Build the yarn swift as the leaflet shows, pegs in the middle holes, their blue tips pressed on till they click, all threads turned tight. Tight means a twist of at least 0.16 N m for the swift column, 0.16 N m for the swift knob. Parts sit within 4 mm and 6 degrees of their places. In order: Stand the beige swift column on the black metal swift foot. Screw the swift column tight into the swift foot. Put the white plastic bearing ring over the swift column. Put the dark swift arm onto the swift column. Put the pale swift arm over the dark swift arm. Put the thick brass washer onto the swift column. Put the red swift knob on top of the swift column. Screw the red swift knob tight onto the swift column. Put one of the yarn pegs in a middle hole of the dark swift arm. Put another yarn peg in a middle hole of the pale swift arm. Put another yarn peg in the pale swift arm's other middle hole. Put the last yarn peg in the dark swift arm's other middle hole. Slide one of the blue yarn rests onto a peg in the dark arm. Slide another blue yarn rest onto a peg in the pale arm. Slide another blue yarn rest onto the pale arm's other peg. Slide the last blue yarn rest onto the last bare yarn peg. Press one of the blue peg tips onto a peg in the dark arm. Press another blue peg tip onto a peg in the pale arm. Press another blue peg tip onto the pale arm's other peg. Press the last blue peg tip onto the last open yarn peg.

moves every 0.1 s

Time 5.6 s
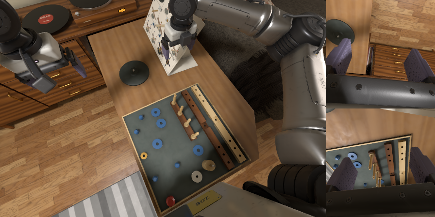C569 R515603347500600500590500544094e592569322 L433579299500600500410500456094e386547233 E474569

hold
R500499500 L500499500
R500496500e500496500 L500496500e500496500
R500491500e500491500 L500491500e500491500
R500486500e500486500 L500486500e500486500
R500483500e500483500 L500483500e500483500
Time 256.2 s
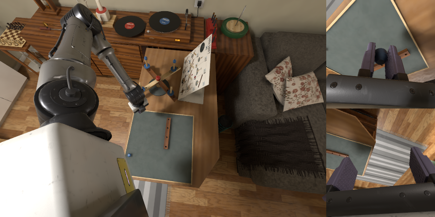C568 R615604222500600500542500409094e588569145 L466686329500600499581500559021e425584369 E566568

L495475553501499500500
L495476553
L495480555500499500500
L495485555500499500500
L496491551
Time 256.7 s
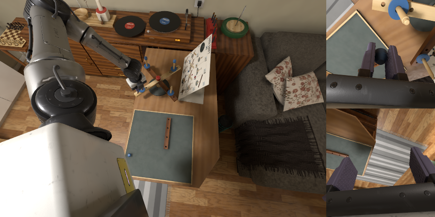C568 R615604222500600500542500409094e588569145 L463675359500600500579500561021e407570363 E566568

L497496544
L497500532500499500500
L498501520
L499501509
hold
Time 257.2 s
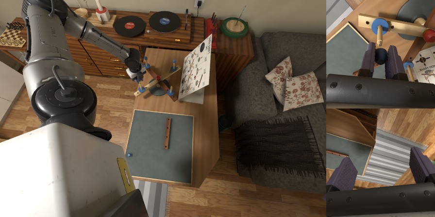C568 R615604222500600500542500409094e588569145 L462675371500600500579500561021e406569363 E566568

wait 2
L500500500
hold
L500500499501500500500
L500509498
L500525499
L500527500
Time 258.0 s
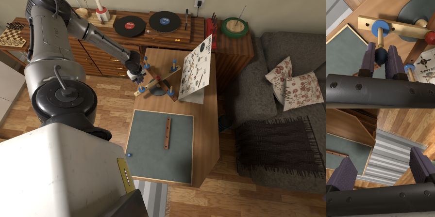C568 R615604222500600500542500409094e588569145 L462680371500600500579500561021e409571364 E566568

hold
L499503500
L500501500
hold
hold
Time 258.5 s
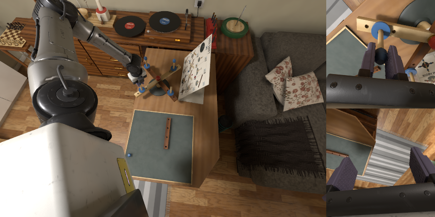C568 R615604222500600500542500409094e588569145 L462683371500600500579500561021e411573365 E566568

L500504500
L500507500
L500508500
L500509499
L500508498
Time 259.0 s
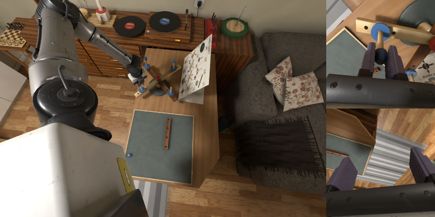C568 R615604222500600500542500409094e588569145 L462685371500600500579500561021e413574366 E566568

L500504499
L500501499
L500498499
L500495499
L500494500
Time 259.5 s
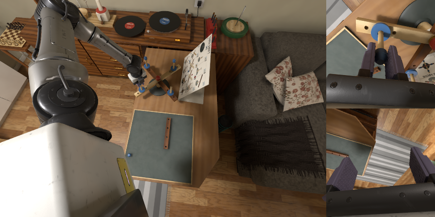C568 R615604222500600500542500409094e588569145 L462684371500600501579499561021e412573365 E566568

L500496500
L500498500
hold
hold
L500500500500500500513
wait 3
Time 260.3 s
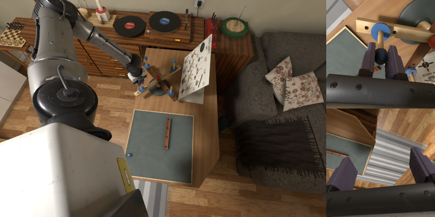C568 R615604222500600500542500409094e588569145 L462683371500600500579499561021e411573365 E566568

hold
hold
hold
hold
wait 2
L500495500
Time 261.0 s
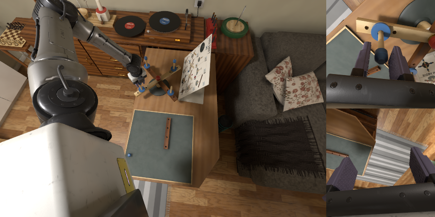C568 R615604222500600500542500409094e588569145 L462683370500600500579500561034e411573365 E566568

L500489499
L499482495500499501500
L498478487500497500500e483492492
L496480474500494500500
L494486461500492500503
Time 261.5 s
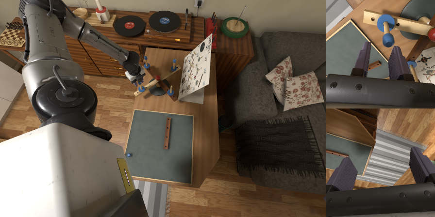C567 R612600215500600500540500408094e584565140 L460670361500600501577500564034e404565359 E566568

L493498452500490500500
L492511446499489500500
L492520444499489500500
L492523445500488500500
L492525446500488500500
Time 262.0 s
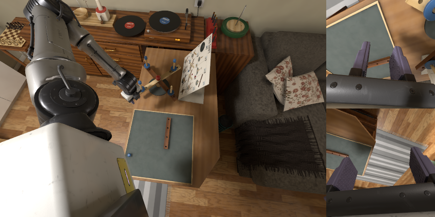C567 R612599215500600500540500408094e584565140 L456676333500600501563500578037e409569361 E566568

L492526445499488500500
L492526445499488500500
L492526445500488500500
L491526446500488500500
L492526446500488500500
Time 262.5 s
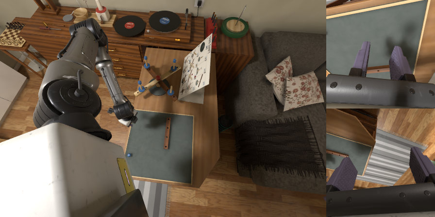C567 R612599215500600500540500408094e584565140 L451690303500600500544500590037e428594363 E566568

L492526446500488500500
L492526445500488500500
L491526445500488500500e516554467
L492525447499489500500e512550463
L493522452500490500500e507543463
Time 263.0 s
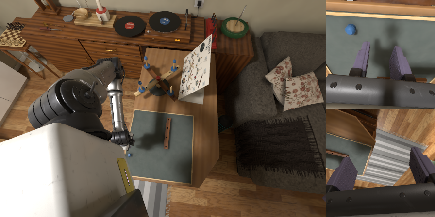C568 R615604222500600500542500409094e588569145 L449708277500600500522500598037e439629351 E566568

L494519459500491500500e502536467
L495513471500494500500e500523476
L497509483500496500500e500514485
L499504493
hold
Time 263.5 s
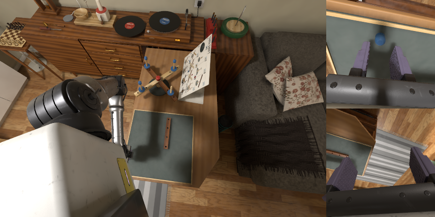C568 R615604222500600500542500409094e588569145 L447715263500600500511500599037e440641339 E566568

hold
hold
L500508500
L499517500
L499523500
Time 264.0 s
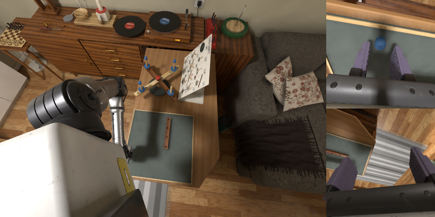C568 R615604222500600500542500409094e588569145 L447720263500600500511500599037e440641338 E566568

L500524500
L500520500
L500513500
hold
hold
L500501500500500500463
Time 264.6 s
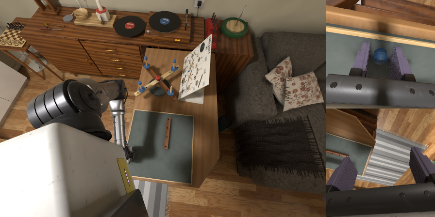C568 R615604222500600500542500409094e588569145 L447727263500600500511500599037e440644335 E566568

hold
hold
hold
hold
hold
hold
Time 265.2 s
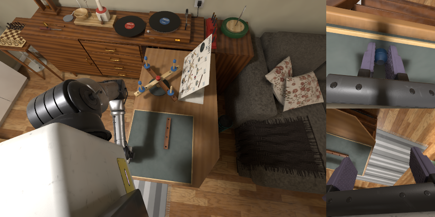C568 R615604222500600500542500409094e588569145 L447727263500600500511500599021e440643335 E566568

hold
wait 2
L501496501e504499502
L502490503500499500500
L506482509500498500500
L510477517500496500500
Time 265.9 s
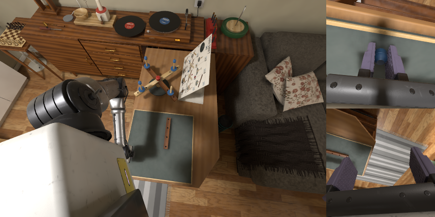C568 R615604222500600500542500409094e588569145 L448723264500600500510500600021e441641338 E566568

L519474528500494500500
L526473538500492500500e502469532
L530473545500490500500e502463534
L532474548500489500500e499460533
L533475550500490500500e497458530
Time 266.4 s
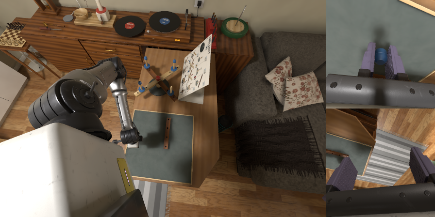C568 R615604222500600500542500409094e588569145 L461708285500600500494500600021e440624355 E566568

L533475550500490500500e496459526
L533475550500489500500e495460522
L533475549500489500500e495462518
L533475549500489500500e495463515
L533476550501489500500
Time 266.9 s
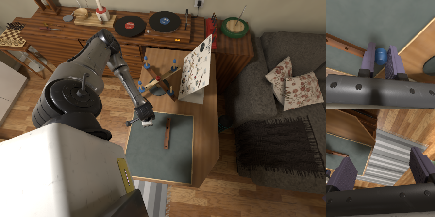C568 R615604222500600500542500409094e588569145 L479694312500600500474500597021e437602366 E566568

L533476550500489500500
L533475549500489500500
L533475549500490499500
L533476550500490500500
L533478550501489500500
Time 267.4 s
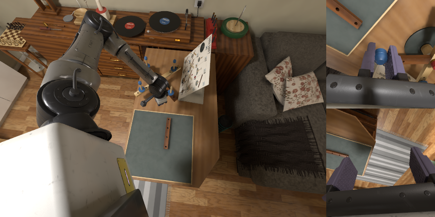C568 R615604222500600500542500409094e588569145 L497681340500600499455500589021e435590370 E566568

L533482549501489500500
L530488545500490500500
L527493539500492500500
L519497528500494500500
L512499518501496500500
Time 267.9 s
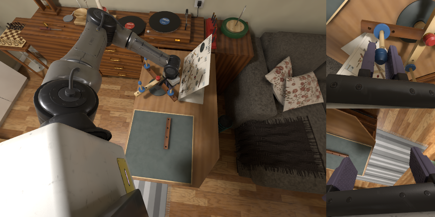C568 R615604222500600500542500409094e588569145 L511675362500600499441500580021e441589371 E566568

L505501508501498499500
hold
L499500500500500500500
hold
L500500500
hold
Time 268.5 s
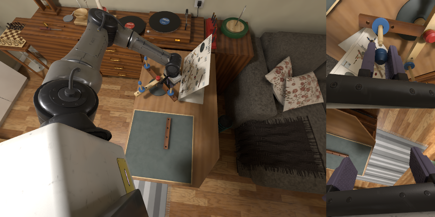C568 R615604222500600500542500409094e588569145 L513675364500600500439500579021e441589371 E566568

hold
hold
L501503501e504498501
L501516501
L501528500
L500522499
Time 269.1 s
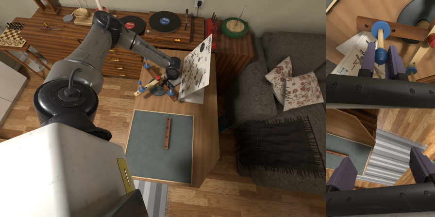C568 R615603222500600500542500409094e588569145 L513683364500600500439500580021e444591370 E566568

L500508500
hold
hold
L499501499
hold
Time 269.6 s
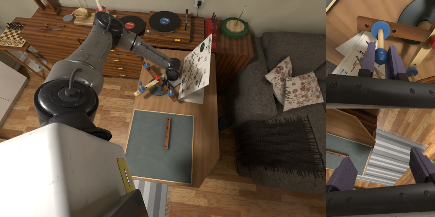C568 R615604222500600500542500409094e588569145 L513683364500600500439500580021e445592370 E566568

L499503500
L499506500
L499508499
L499509499
L498509499
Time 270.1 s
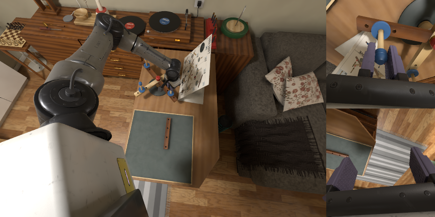C568 R615604222500600500542500409094e588569145 L513685365500600500439500579021e445593370 E566568

hold
L499502499
L499499499
L499496499
L499494500
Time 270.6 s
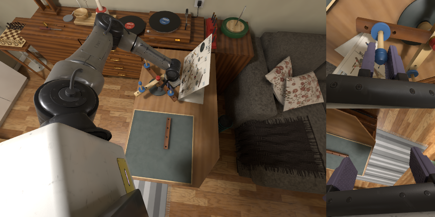C568 R615603222500600500542500409094e588569145 L513684364500600500439500580021e445593370 E566568

L500494500
hold
hold
hold
hold
L500500500500500500513
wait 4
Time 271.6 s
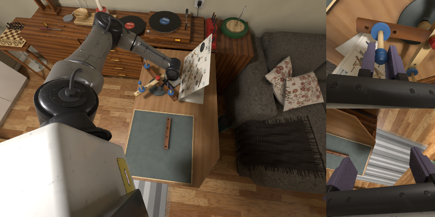C568 R615603222500600500542500409094e588569145 L513683364500600500439500579021e445592370 E566568

hold
hold
hold
hold
hold
L499494499
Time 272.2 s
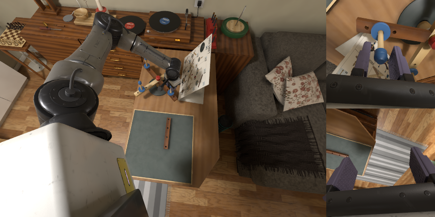C568 R615603222500600500542500409094e588569145 L513683364500600500439500580034e445592370 E566568

L497487497
L492480492
L486477487
L479480478
L472487471
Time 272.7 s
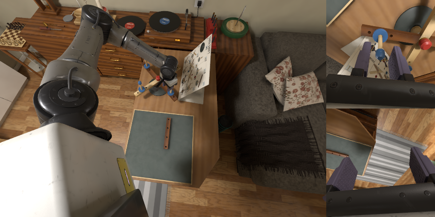C568 R615603222500600500542500409094e588569145 L506672356500600500439500579034e437586371 E566568

L466497465
L463506461
L463512460
L463514460
L462515461
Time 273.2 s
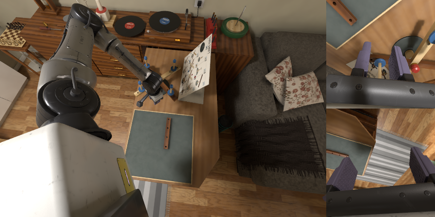C568 R615603222500600500542500409094e588569145 L486677335500600500439500579034e427585369 E566568

L463515462
L466513465e498507497
L472511470
L480508479
L487505487
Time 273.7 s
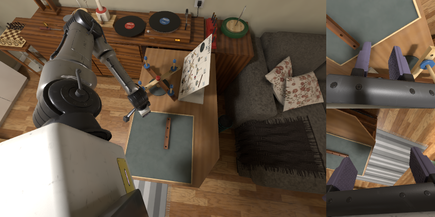C568 R615604222500600500542500409094e588569145 L471683320500600500439500579034e425589368 E566568

L494502494
hold
hold
hold
hold
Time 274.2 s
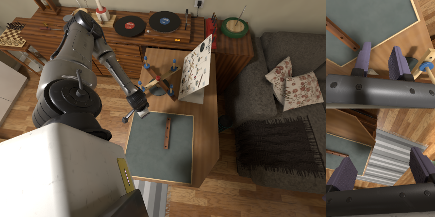C568 R615604222500600500542500409094e588569145 L470683319500600500439500579034e425589368 E566568

hold
hold
hold
hold
hold
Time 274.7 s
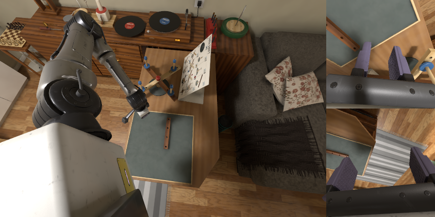C568 R615604222500600500542500409094e588569145 L470683319500600500439500579034e425589368 E566568

done
